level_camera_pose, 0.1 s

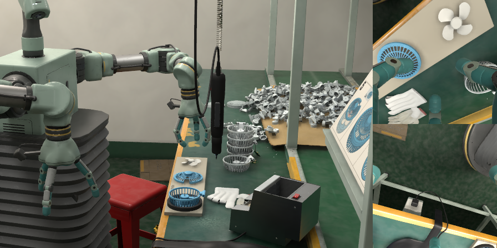R -295 614 1379, 0 100 0, 23 0 97, 142, tips 0 -82 147, 71 41 147, -71 41 147. L 35 668 1958, 11 99 -1, 17 0 99, 62, tips 0 39 147, 34 -20 146, -34 -19 147. Base. Camera 786, 0 30 95, 100 -1 0
R426653595500600500523500597142t500500500i500500500m500500500 L509667739511599499517500599062t500500500i500500500m500500500 B500500500

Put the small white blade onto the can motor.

L510674753502600500503500600061
